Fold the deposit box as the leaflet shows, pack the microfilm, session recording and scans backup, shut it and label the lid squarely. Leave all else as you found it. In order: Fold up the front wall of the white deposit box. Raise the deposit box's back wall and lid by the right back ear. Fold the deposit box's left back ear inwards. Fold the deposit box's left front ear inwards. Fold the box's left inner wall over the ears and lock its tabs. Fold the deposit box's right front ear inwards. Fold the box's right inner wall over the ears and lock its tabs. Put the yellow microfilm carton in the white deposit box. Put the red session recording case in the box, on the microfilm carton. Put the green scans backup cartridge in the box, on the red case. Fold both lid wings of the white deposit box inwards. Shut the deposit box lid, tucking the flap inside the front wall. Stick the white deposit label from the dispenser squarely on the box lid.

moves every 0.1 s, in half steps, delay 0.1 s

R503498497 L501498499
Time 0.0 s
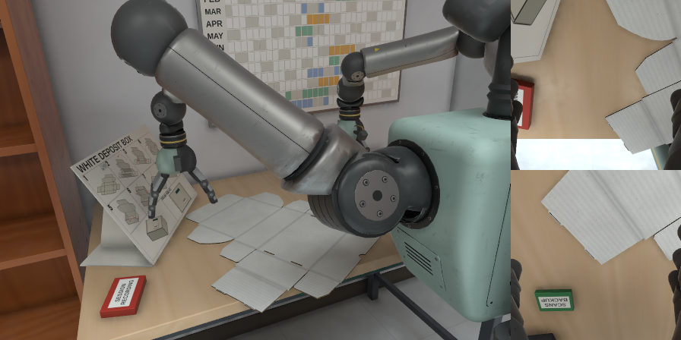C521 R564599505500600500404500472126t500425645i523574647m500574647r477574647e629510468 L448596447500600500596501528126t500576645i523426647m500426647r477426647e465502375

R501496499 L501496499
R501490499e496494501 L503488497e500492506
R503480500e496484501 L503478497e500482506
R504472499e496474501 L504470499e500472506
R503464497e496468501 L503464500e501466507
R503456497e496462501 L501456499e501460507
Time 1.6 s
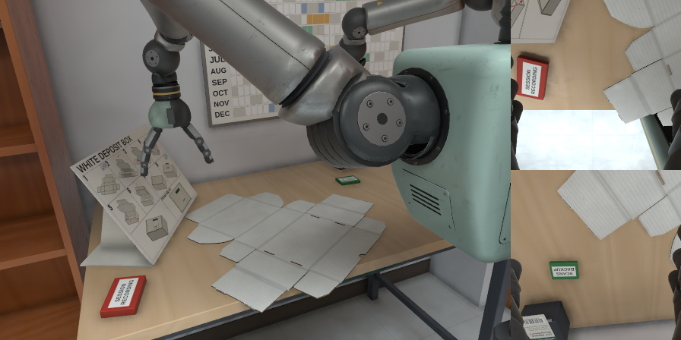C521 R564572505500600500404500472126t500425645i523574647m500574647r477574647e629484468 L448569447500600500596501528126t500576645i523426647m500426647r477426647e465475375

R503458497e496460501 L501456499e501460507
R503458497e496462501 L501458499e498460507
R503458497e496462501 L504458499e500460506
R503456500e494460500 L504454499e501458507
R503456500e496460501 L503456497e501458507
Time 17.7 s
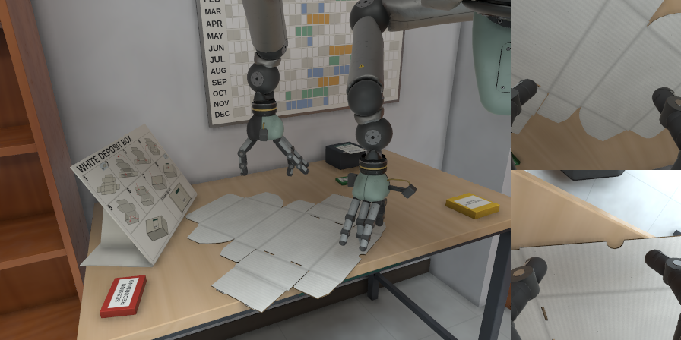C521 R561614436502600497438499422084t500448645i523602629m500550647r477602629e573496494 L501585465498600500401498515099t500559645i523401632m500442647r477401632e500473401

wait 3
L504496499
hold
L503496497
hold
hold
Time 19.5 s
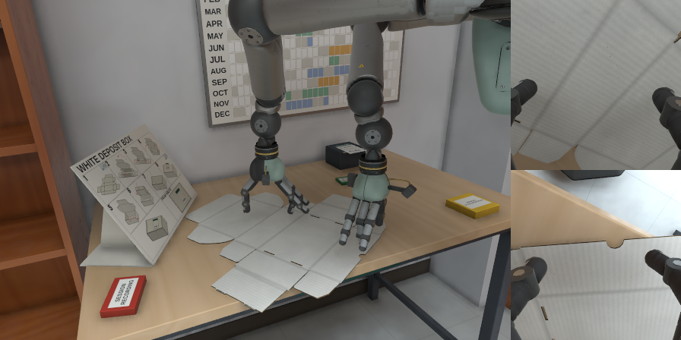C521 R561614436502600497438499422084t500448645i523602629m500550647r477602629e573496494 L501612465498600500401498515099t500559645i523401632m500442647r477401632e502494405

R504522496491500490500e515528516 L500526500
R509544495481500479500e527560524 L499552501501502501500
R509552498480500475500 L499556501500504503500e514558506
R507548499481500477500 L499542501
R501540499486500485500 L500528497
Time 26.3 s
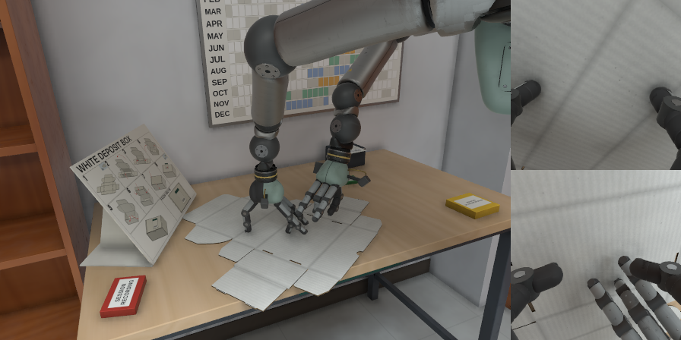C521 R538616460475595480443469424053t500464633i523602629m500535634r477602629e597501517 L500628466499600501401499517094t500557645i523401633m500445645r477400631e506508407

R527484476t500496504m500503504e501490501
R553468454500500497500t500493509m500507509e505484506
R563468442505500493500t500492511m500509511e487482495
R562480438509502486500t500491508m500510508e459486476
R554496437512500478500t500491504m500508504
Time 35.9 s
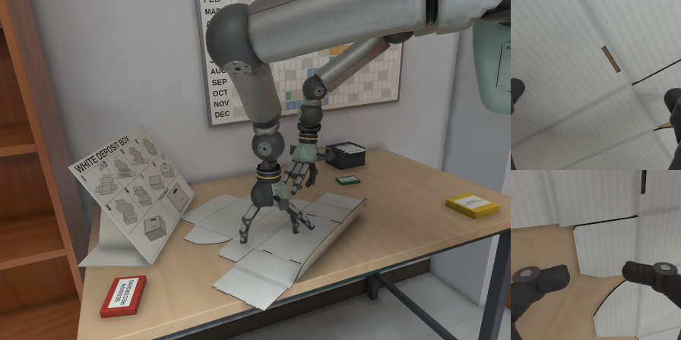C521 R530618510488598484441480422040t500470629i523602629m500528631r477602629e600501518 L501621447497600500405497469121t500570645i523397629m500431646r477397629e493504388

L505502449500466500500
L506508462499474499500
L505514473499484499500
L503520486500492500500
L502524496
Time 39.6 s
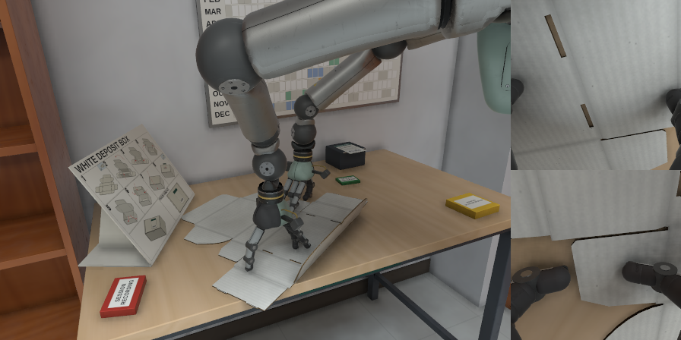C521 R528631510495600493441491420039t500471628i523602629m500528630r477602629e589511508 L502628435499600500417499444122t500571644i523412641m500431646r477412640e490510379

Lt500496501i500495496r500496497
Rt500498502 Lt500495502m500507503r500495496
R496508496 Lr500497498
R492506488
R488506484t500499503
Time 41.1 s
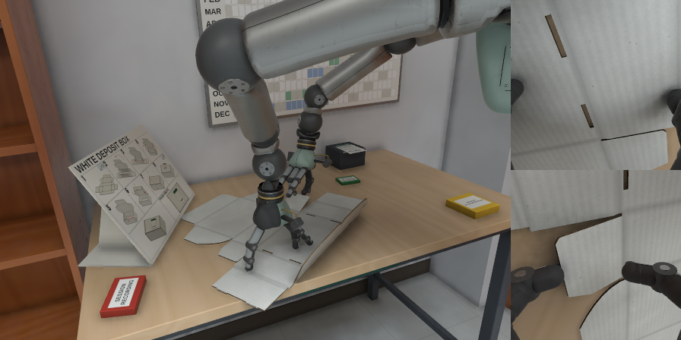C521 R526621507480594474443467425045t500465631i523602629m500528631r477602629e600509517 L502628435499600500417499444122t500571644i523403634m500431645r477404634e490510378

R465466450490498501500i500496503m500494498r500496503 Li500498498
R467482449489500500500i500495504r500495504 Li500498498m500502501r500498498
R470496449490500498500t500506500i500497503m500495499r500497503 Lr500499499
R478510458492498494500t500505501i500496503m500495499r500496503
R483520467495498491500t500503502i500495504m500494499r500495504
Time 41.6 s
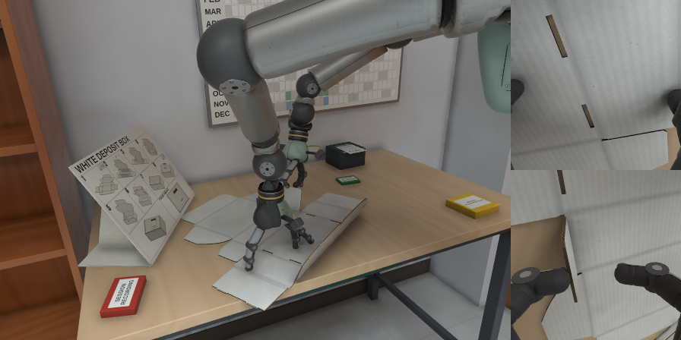C521 R518613497481593469443463426031t500472625i523598633m500521629r477598633e597505516 L502628435499600500417499444122t500572644i523401632m500431645r477401632e490510379

R494526481502498487500t500501503i500494505m500494498r500494505 Li500499500
R500520497509498483500t500504501i500495504m500494499r500495504
R505512506517498477500t500505500i500496503m500494499r500496503
R507510510521496473500t500506499i500499500m500495499r500499500
R509508513524494473500t500506499i500499500m500495499r500499500 Li500499499
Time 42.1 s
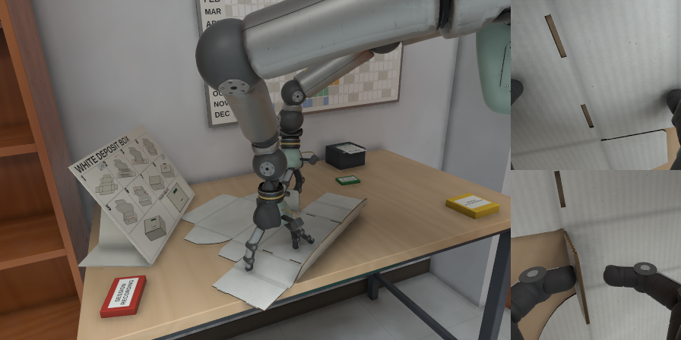C521 R518618495497597475440479423019t500476628i523591638m500513627r477591638e585507506 L502628435499600500417499444122t500571644i523399631m500431645r477400631e490510379

R509506513525494471500t500506499i500499500m500494499r500499500
R505502509518498481500t500506499i500498501m500494499r500498501
R501500501t500507498i500498502m500494498r500498502 Li500501500
R503502503501500499500t500507498i500497502m500493498r500497502
Rt500498502i500513490m500504505r500513490
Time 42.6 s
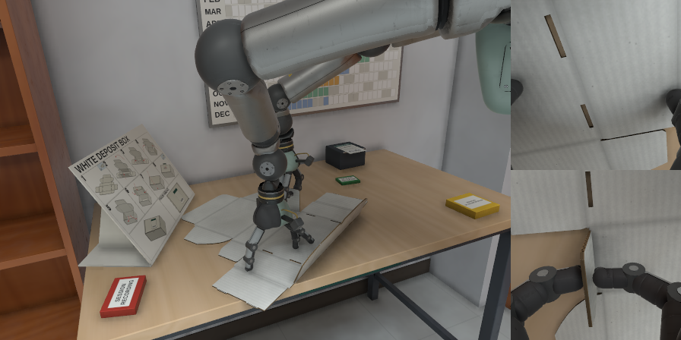C521 R520619497513599490440500420003t500484627i523589639m500504625r477589639e573508492 L502628435499600500417499444122t500571644i523400631m500431645r477400631e490510379

R500500500t500498502
Rt500502500i500510493m500499501r500510492
Rt500508497i500498502m500490494r500498502
Rt500512494i500494505m500484489r500494504
Ri500494505r500494505
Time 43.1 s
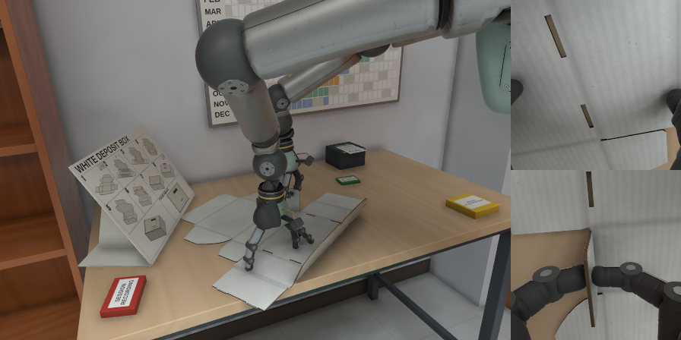C521 R520619497513599489440500420000t500486627i523599633m500503627r477598632e573508492 L502628435499600500417499444122t500571644i523400631m500431645r477400631e490510379

Rt500512494i500494505m500486491r500493505
Ri500493505r500493504
Rm500485491r500493504
Rr500493504
Ri500496502m500484490r500495503
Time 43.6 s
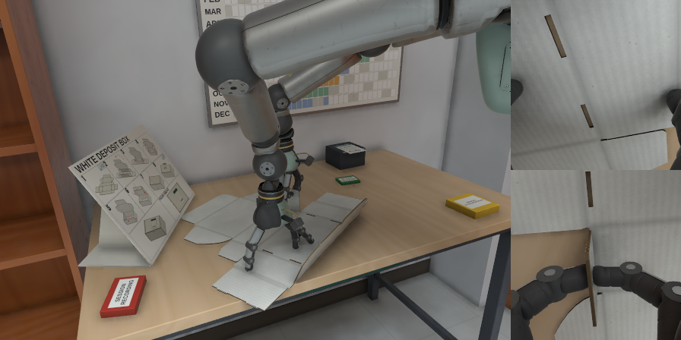C521 R520619497513599489440499420000t500488628i523589640m500504628r477588639e573508492 L502628435499600500417499444122t500571644i523400631m500431645r477400631e490510379

Ri500496502r500495503
R506500497507500507500i500496502r500495503
R509494495515500519500i500495502r500495503
R512492492519500526500i500495502r500495503
R513492491520500528500i500495502m500484489
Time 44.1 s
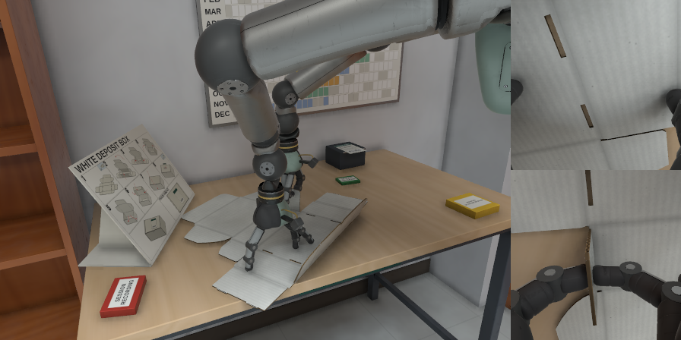C521 R521618497504600496441500420000t500488628i523583643m500504629r477581644e578505499 L502628435499600500417499444123t500571644i523400631m500430645r477400631e490510379

R513494488520500528500i500496502
R515496486519500526500
R516498485519500526500
R518500487520500525500
R523504481517500522500
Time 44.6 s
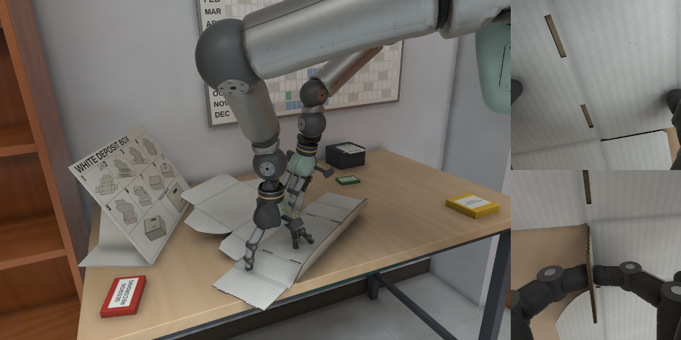C521 R524617495480597514440499420000t500488628i523578645m500504629r477578645e590502511 L502628435499600500417499445123t500571644i523400631m500431645r477400631e490510379

R529510479512500516500
R532516476501500501500
R532524476492500488500
R529530479484500479500
R528534480481498474500e485512487
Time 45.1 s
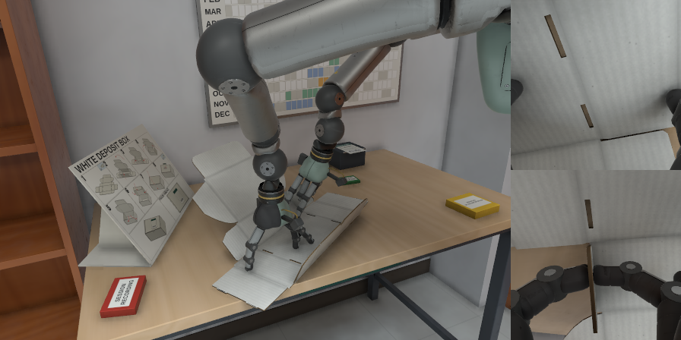C521 R530619490476595517440499420000t500488627i523578645m500504629r477578645e594503514 L502628435499600500417499445123t500571644i523400631m500431645r477400631e490510379

R525538483481498474500
R521538484483498475500 L500524497
R513538488484500479500 L500502497
R509534492488500484500t500510495m500483487 L500476497t500494501i500499500m500506503
R504522496 L503460497t500486503i500500501m500520505r500502502e494472503
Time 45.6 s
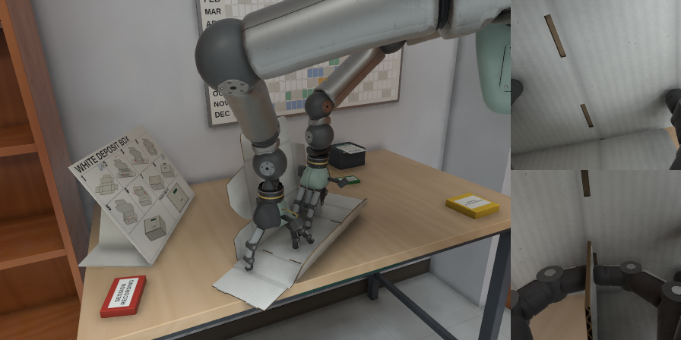C521 R535627486496600502440499420000t500488627i523578645m500504629r477578645e590507510 L502628435499600499417498444121t500570645i523400631m500431646r477400631e490510379

R506510500m500484489 L504452499t500476503i500504503m500536503r500506505
R511510517 L503454500t500468502i500506505m500547498
R515510537 L500452503t500507498i500497498m500489497r500496496
R518510552 L500468503t500513497m500476497
R520510555 Lt500513497m500476498
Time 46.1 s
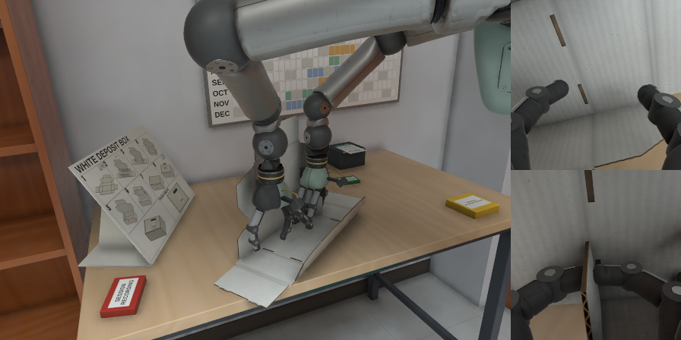C521 R536628490497600500440498420000t500488627i523581644m500504629r477579645e591508511 L502615435497600499417497444074t500552648i523401632m500459649r477402633e488502377

R517518539 Lt500499498m500497498
R512530519 L501500501t500492499m500506499
R510530508502500496500 Lt500490499m500510499
Lt500492499m500509498
Lt500492499m500505500
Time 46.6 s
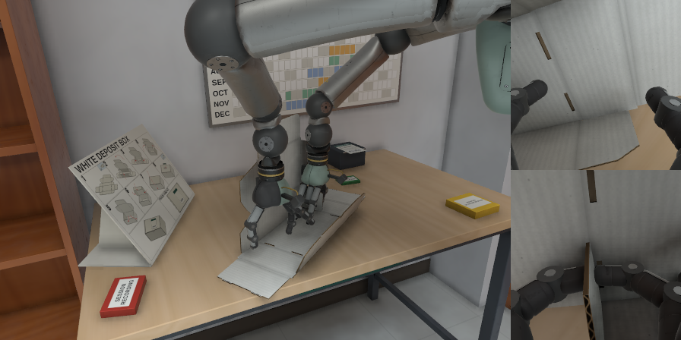C521 R537629496496600499441496419000t500489627i523582643m500505628r477581644e595508513 L502615435497600499417497444082t500552645i523398629m500452646r477398629e488502377

Lt500498500m500508500r500500501
Lt500504500m500502499
Lt500502500m500500499
Lt500497500
R500500500500500500500 Lm500504500
Lt500484500i500504503m500521497r500504503
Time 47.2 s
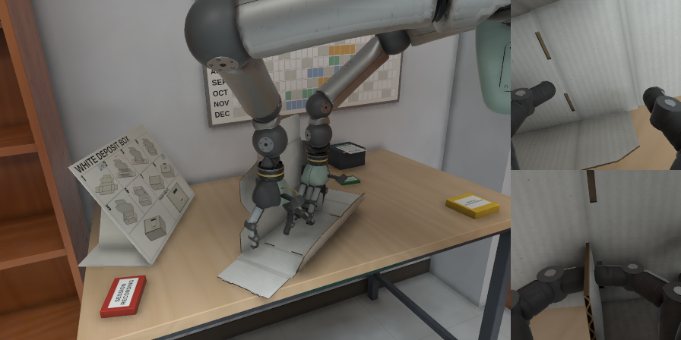C521 R537629496496600498441496419000t500489626i523582643m500505628r477581644e595509513 L502615435497600499417497444075t500550645i523398629m500458645r477398629e488502377

Lt500474497i500506505m500536491r500506505
Lt500471494i500506505m500537487r500506505
Li500506505m500523491r500506505
Lt500512500i500495496m500477503r500495496
R507510502503500497500 Lt500510495m500478496
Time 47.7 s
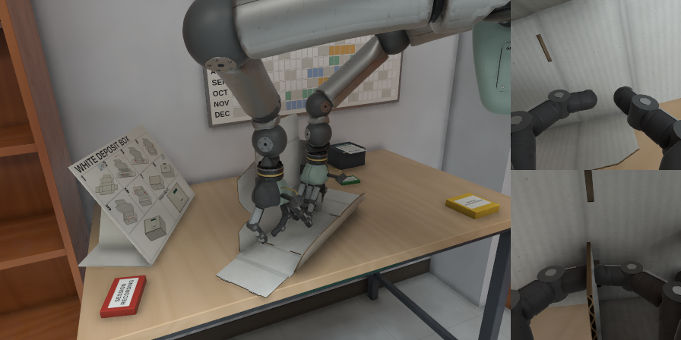C521 R537628496495600497441495419000t500489627i523579644m500505629r477579645e595508514 L502615436497600499417497444008t500522641i523404635m500496635r477404635e488502377

R514522503507500493500 L501500499t500509488m500478494
R517526504 Lt500506492m500487495
R501498499499500501500 L500500500t500509498m500487504
Lt500511507m500489510
Lt500512510m500491511
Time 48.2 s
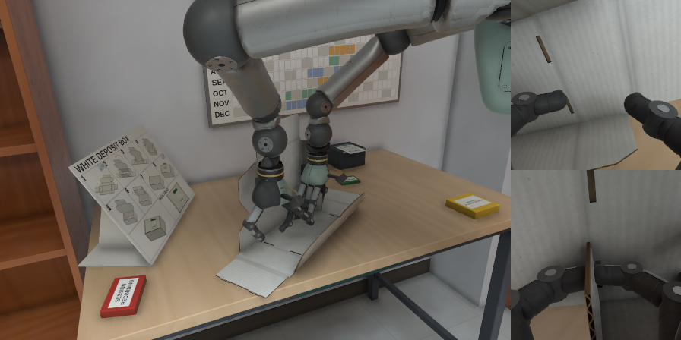C521 R537628496495600497441495419000t500489627i523580644m500505629r477579645e596508514 L502615435497600499417497444047t500533633i523398630m500468633r477398630e488502377

Lt500509509m500494508
hold
R503504500 Lm500499502
R510516502504500496500 L501498499
R515528502509502492500 L503498497
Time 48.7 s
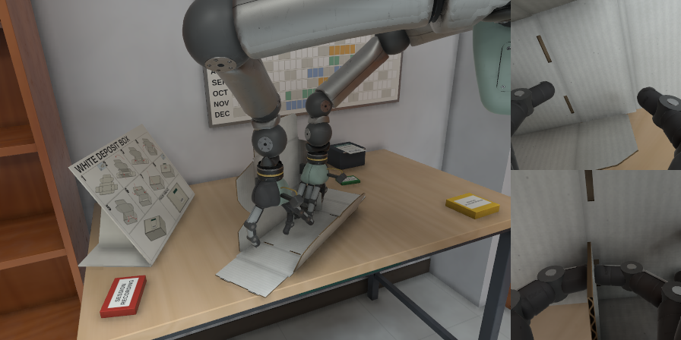C521 R537628496495600498441495419000t500489627i523579645m500504629r477578645e596508514 L502615436497600499417497444070t500546644i523398630m500457645r477398630e488502377

R515528502
R515528502 L500502500500500497500
hold
hold
hold
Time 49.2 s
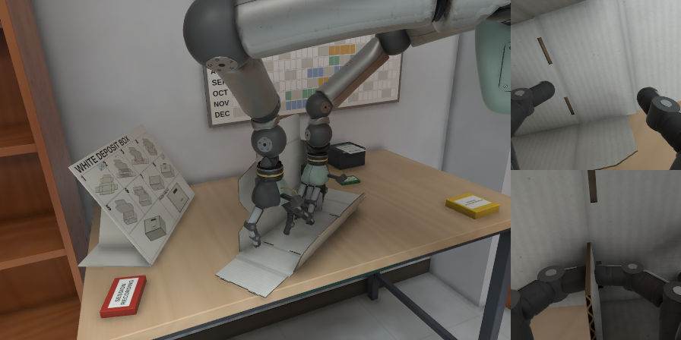C521 R537629496496600499441496419000t500489627i523581643m500505629r477580644e595509514 L502615435499600499417498444070t500545643i523398630m500457645r477398630e488502377

hold
L500498503
hold
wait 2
R510528499 L496496498511510500500
R506528497 L490492492523520498500
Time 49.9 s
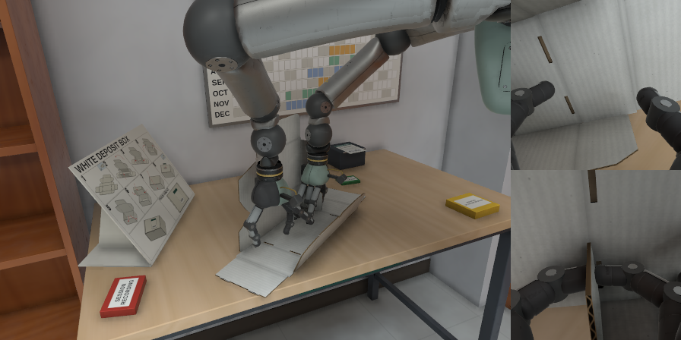C521 R537629496496600498441496419000t500489627i523582643m500505629r477580644e595509514 L502615435499600499417498444070t500545643i523398630m500457645r477398630e488502377

L488490487529524496500
L488490490529524496500
L486490491529522496500
L488490492530524497500
L489490491530524497500
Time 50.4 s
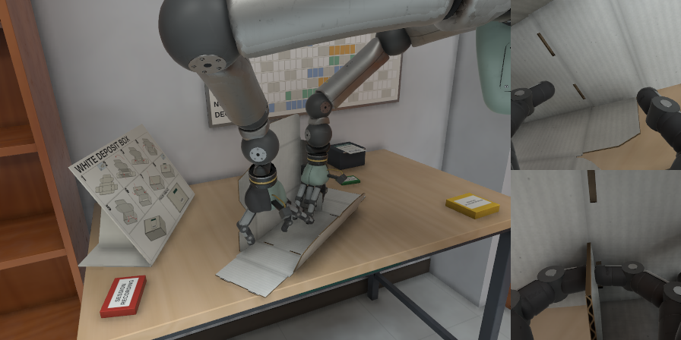C521 R537629496496600498441496419000t500489627i523581643m500505629r477580644e595509513 L499612434504597522408512463070t500545643i523398630m500457645r477398630e484501357

L489490491529524496500
L486490491529524496500
L486492491529524496500
L486492491530524497500
L486492494530524497500e509506459
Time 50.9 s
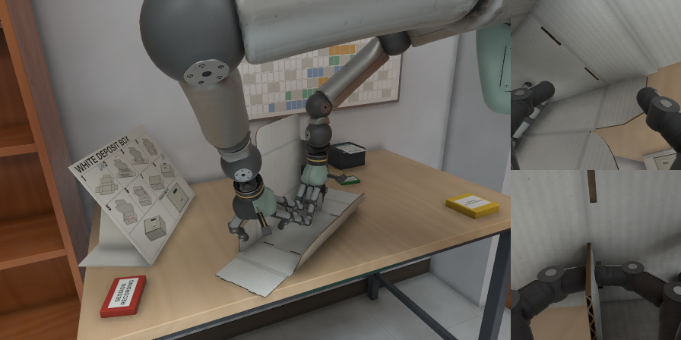C521 R537629496496600498441496419000t500489627i523581643m500505629r477580644e595509513 L496610431515588545403522490070t500545643i523398630m500457645r477398630e485502338

L483496496529524496500e507508475
L474502507527522497500e503512494
L459520532519514497500
L449536554510508499500
L470534565
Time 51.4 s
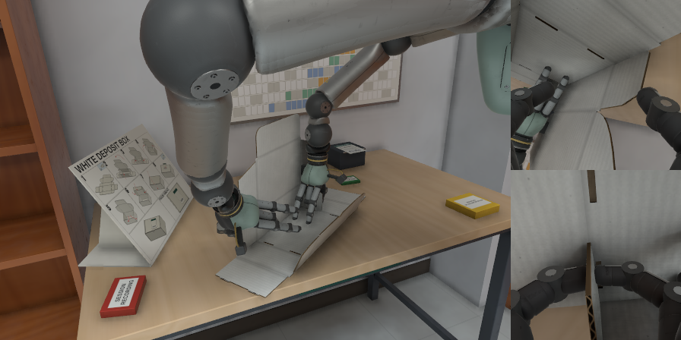C521 R537629496496600498441496419000t500489627i523581643m500505629r477580644e595509513 L490610433528575560404524514070t500545643i523398630m500457645r477398630e486505334

L500522562500500500500
L522510542495494494500
L530500521491490487500
L535494503485486481500
L536492489483482478500
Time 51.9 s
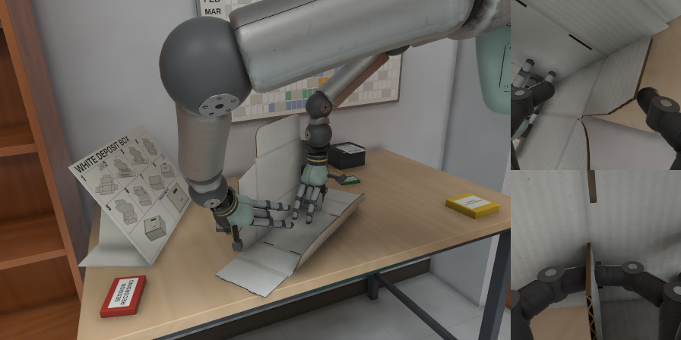C521 R537629496496600498441496419000t500489627i523581643m500505629r477580644e595509514 L490615446531574560405529512070t500545643i523398630m500457645r477398630e486511347

L544492489481478479500
L552494498482476484500
L559496511484474488500e500500508
L554498524486476494500
L537500520490486498500t500498501
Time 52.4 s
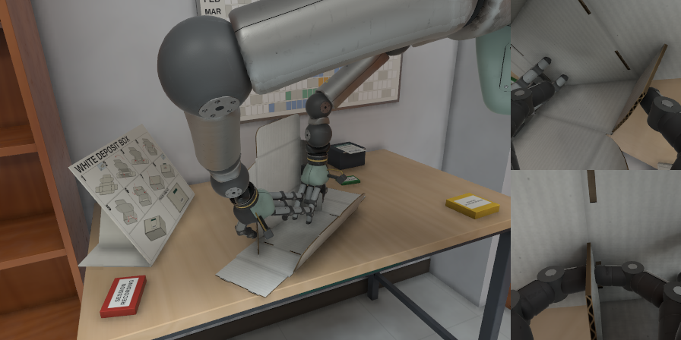C521 R537629496496600498441496419000t500489627i523581643m500505629r477580644e595509514 L502614445531578554411544486071t500546643i523398630m500457645r477398630e486510346

L514500509496496498500t500497501
hold
Lt500497500
hold
hold
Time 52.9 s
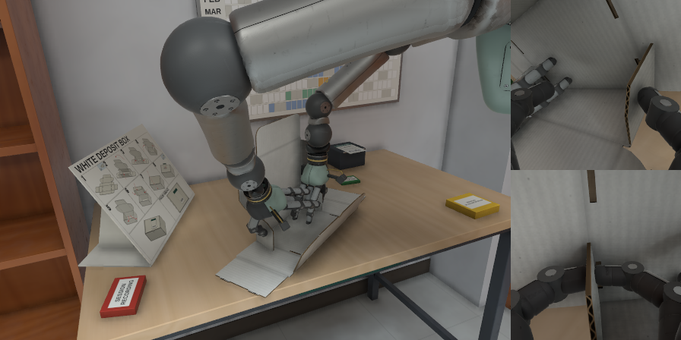C521 R537629496496600498441496419000t500489627i523581643m500505629r477580644e595509513 L507614447528580553413545479070t500545644i523398630m500457645r477398630e486511348

hold
L501502501
hold
Lt500498499
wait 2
L517502522497492503500
L534502543493486504500
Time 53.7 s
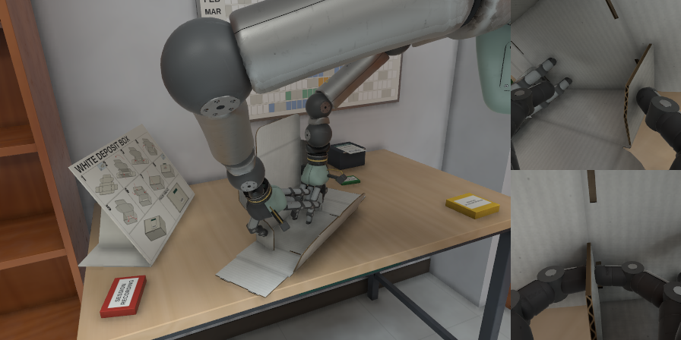C521 R537629496496600498441496419000t500489627i523581643m500505629r477580644e595509513 L507614447528580553413545479069t500544643i523398630m500457645r477398630e486511348

L537502558491486505500t500499500
L528502566493488507500
L513502567494488505500
L499496561495488507500t500498501
L497472532498480507500e500488527
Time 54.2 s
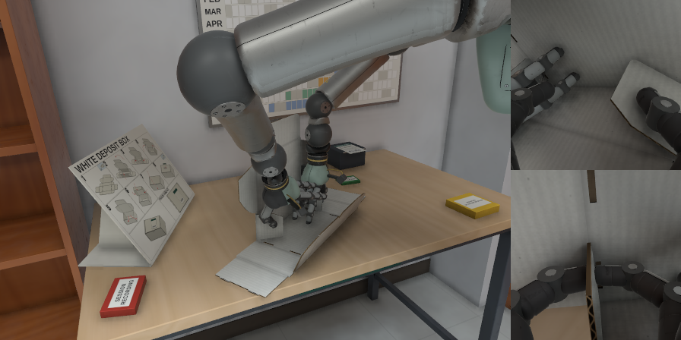C521 R537629496496600498441496419000t500489627i523581643m500505628r477580644e595509513 L513615461518585550414539466069t500544643i523398630m500457645r477398630e487514362

L500446508501470504500t500499501e492478494
L493440507506464503500e492480485
L482446519507466505500t500501500
L473454533507470505500
L475460531506472503500t500503501m500498501
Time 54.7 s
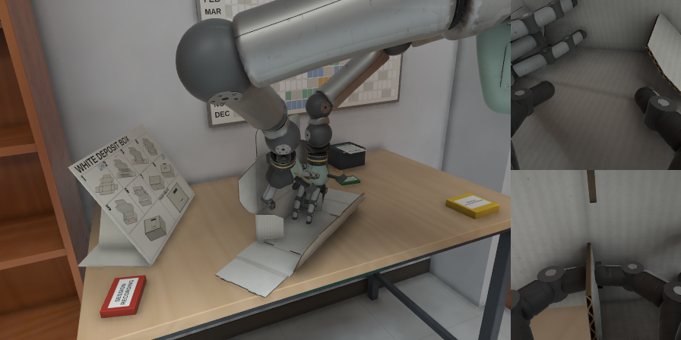C521 R537629496496600498441496419000t500489627i523581643m500505629r477580644e595509513 L511603467500584555424536445068t500543644i523398630m500457645r477398630e486510364

L499478487504484496500t500507501m500494501
R507526499 L524490443506496492500t500512501m500491501
R507526499 L538504414505504490500m500492500e494502416
L542504410506506489500t500506500m500495500e498500412
L542502415505506487500
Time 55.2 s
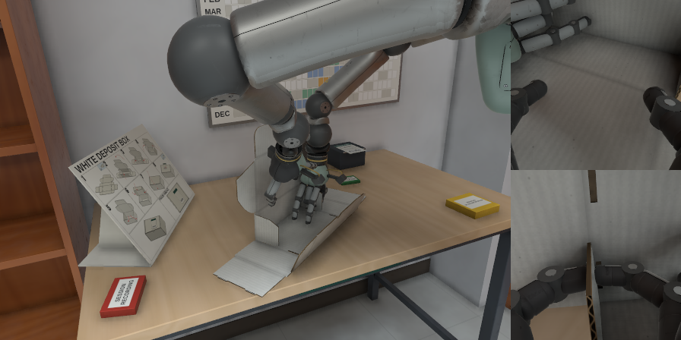C521 R537629496495600498440496420000t500489627i523581643m500505629r477580644e595509513 L513597460497581558433541438085t500553645i523398630m500449647r477398630e485510354

L543504417505506487500
L542504415505504487500
L541502414505504487500
L540502417503504489500
L542504415505506487500e528490415
